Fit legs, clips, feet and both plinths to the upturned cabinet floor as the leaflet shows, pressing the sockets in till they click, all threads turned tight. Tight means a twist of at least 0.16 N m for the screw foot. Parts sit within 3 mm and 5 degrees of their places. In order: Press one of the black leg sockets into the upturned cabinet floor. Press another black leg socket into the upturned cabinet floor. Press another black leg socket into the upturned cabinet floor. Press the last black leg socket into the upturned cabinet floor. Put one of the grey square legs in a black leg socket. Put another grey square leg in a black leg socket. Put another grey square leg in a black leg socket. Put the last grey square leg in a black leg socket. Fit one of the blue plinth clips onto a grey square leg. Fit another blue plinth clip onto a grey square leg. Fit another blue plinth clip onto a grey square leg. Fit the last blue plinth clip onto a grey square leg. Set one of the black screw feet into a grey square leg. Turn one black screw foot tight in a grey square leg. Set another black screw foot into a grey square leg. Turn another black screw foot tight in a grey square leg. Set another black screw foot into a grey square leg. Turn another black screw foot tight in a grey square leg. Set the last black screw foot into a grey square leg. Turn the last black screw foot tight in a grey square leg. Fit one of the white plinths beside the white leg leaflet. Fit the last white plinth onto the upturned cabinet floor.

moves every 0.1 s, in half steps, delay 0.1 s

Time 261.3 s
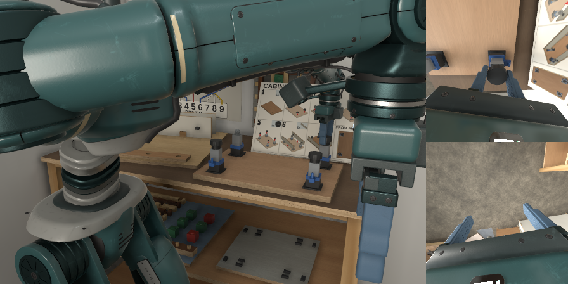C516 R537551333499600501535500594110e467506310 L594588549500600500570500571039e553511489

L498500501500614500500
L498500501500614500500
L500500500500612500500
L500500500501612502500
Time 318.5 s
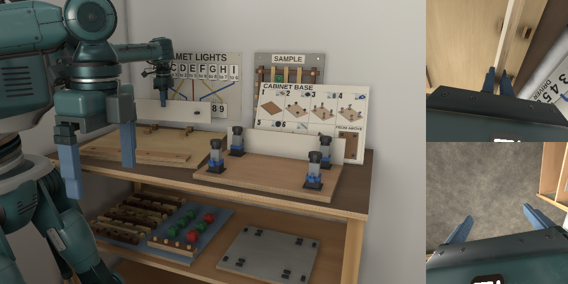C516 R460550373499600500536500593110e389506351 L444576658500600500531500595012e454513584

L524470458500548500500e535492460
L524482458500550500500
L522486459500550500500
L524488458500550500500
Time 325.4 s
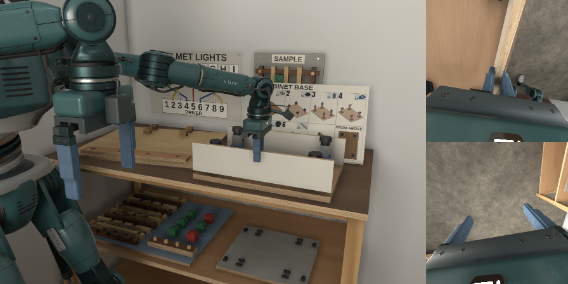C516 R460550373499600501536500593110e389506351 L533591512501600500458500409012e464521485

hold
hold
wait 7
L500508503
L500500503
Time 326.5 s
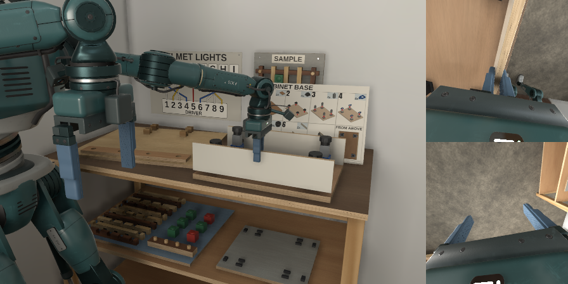C516 R460550373499600501536500593110e389506351 L533591512501600500458500409012e464521485

L500494503
L500492500
hold
hold
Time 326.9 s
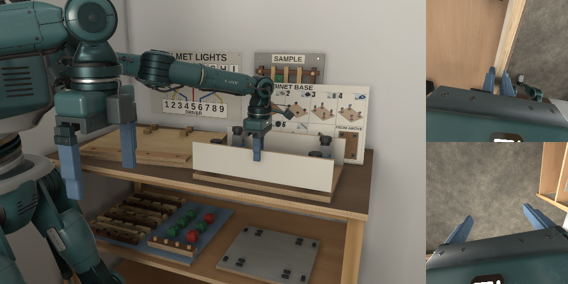C516 R461551373499600501536500593110e389506351 L533591512500600500458500409012e464520485

L502500499
L502504499
L500506500
L500506500
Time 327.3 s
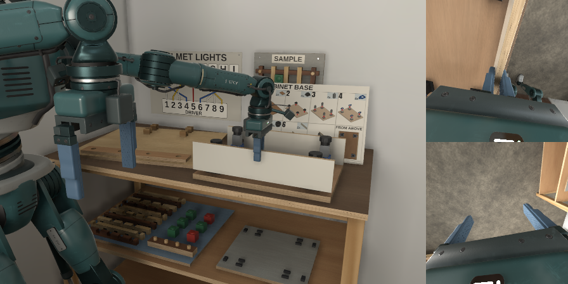C516 R460550373499600501536500593110e389506351 L533591512500600500458500409012e464521485

L500504500
hold
L498500501
hold
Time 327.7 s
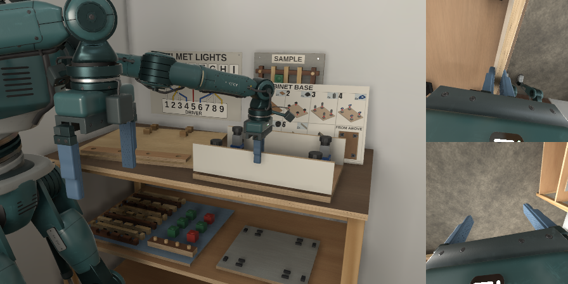C516 R460550373499600501536500593110e389506351 L533592512500600500458500409012e464521486

hold
L499508498
L499518498
L500514500
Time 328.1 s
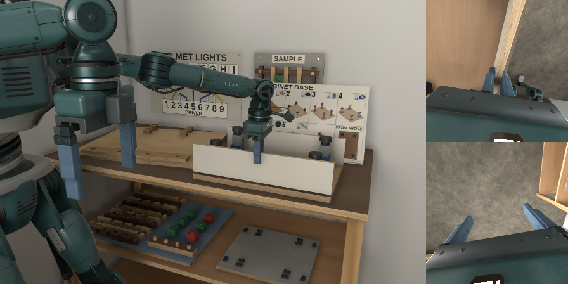C516 R460550373499600501536500593110e389506351 L533593512500600500458500409012e464522486

hold
hold
L500504500501500502518
L500502500
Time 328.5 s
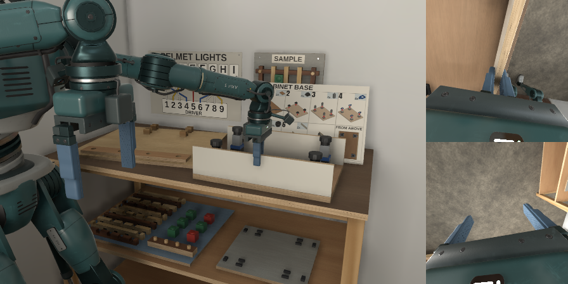C516 R460550373499600501536500593110e389506351 L533594512500600500458500409012e464522486

L501500502500500500500
hold
hold
hold
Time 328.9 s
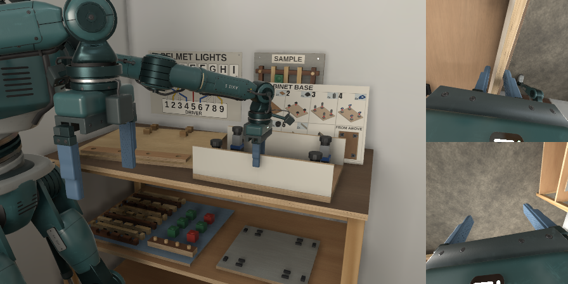C516 R460550373499600501536500593110e389506351 L533594512500600500458500409030e464523486

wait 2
L500478500
L498452501
L490426510
L479416525
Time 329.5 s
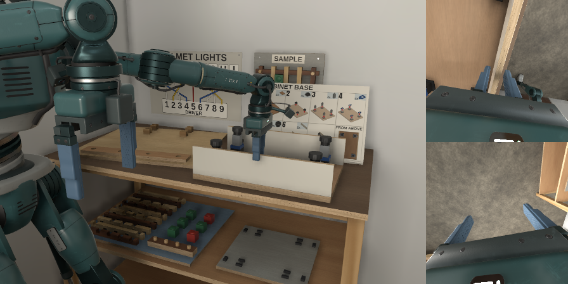C516 R460550373499600501536500593110e389506351 L532588512500600500458500409030e464520485

L459424552
L440444574
L431462585
L427470590e500472503
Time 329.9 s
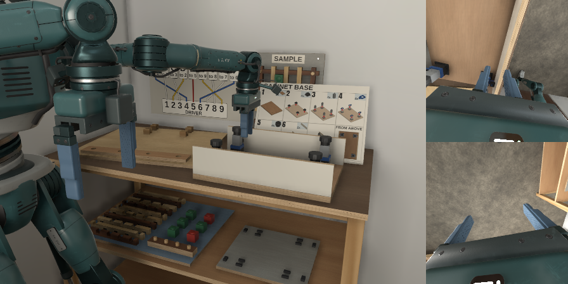C516 R460550373499600501536500593110e389506351 L523573524500600500458500409030e462511482

L427474590e505474511
L427476593e509478516
L427478593e514476527
L425478591e516480528
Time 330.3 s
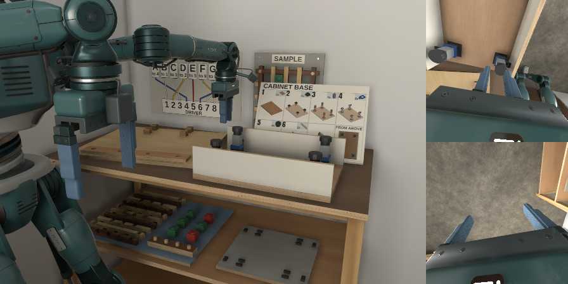C516 R460550373499600501536500593110e389505351 L507567544500600500458500409030e462506483

L431478585e519480536
L436480579e519484536
L449484562e517486537
L465490543
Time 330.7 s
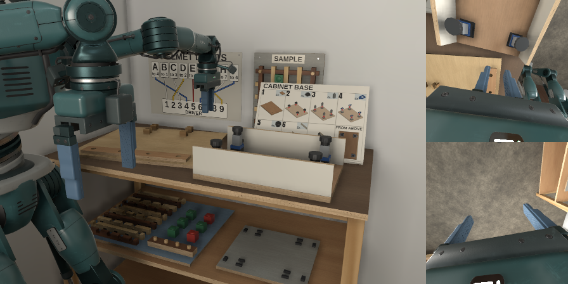C516 R460551373499600501536500593110e389506351 L493563561500600500458500409030e466501491

L484494522
hold
hold
hold
hold
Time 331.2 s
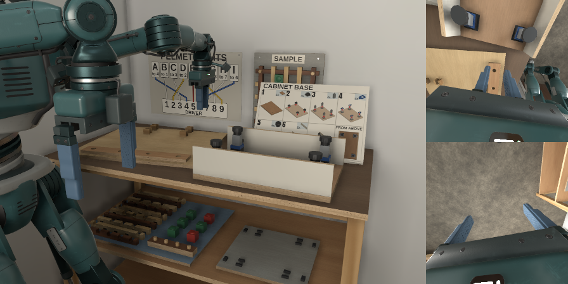C516 R460550373499600501536500593110e389506351 L490562565500600500458500409030e467500494

hold
L502500499
hold
hold
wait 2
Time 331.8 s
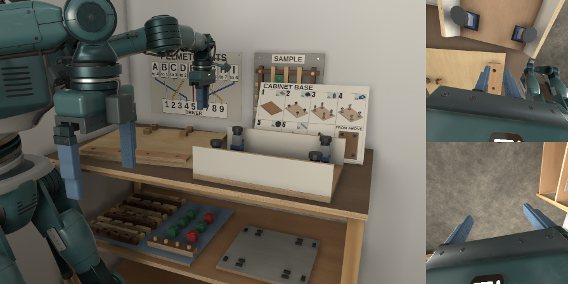C516 R460550373499600501536500593110e389506351 L490562565500600500458500409030e467500494

hold
hold
hold
hold
